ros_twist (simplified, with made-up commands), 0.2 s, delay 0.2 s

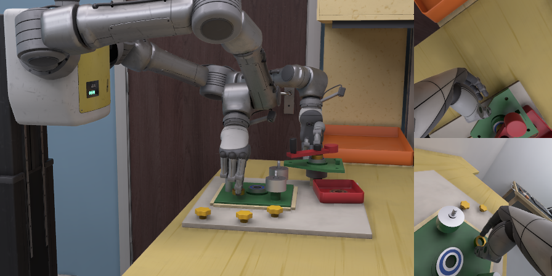R 508 -73 50, 0 -2 -100, 1 -100 2, 13, tips 15 27 134, 17 67 135, 7 47 75, -11 44 67. L 691 214 76, 4 -85 -53, 3 -53 85, 24, tips 15 -30 135, 26 -70 135, 7 -71 136, -11 -44 71. Base. Camera 675 -1395 411, -18 97 -18, 98 18 0

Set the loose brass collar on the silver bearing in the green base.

right_twist: {linear: {x: 0.077, y: 0.118, z: 0.007}, angular: {x: 0.00, y: 0.00, z: -0.02}}
right_gripper: {position: 0.000}
right_thumb: {thumb_x: 0.000, thumb_y: 0.000, thumb_z: 0.000}
right_index: {index_x: 0.000, index_y: 0.000, index_z: 0.000}
right_middle: {middle_x: 0.000, middle_y: 0.001, middle_z: -0.014}
right_ring: {ring_x: 0.000, ring_y: 0.003, ring_z: -0.010}
left_twist: {linear: {x: 0.000, y: 0.000, z: 0.000}, angular: {x: 0.00, y: 0.00, z: 0.00}}
left_gripper: {position: 0.023}
left_thumb: {thumb_x: 0.000, thumb_y: 0.000, thumb_z: 0.000}
left_index: {index_x: 0.000, index_y: 0.000, index_z: 0.000}
left_middle: {middle_x: 0.000, middle_y: 0.000, middle_z: 0.000}
left_ring: {ring_x: 0.000, ring_y: 0.000, ring_z: 0.000}
cmd_vel: {linear: {x: 0.000, y: 0.000}, angular: {z: 0.00}}
